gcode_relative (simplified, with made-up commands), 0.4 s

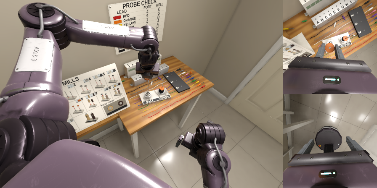R 372 -57 90, 0 0 -100, 0 -100 0, 110. L 576 303 225, 40 22 -89, 47 -88 0, 33. Base. Head 33 49. Camera 121 44 679, 54 36 -76, 55 -84 0

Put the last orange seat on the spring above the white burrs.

T2 G91 G1 X2.9 Y-7.1 Z-22.9 A0.0 B-0.4 C2.2 S25.8
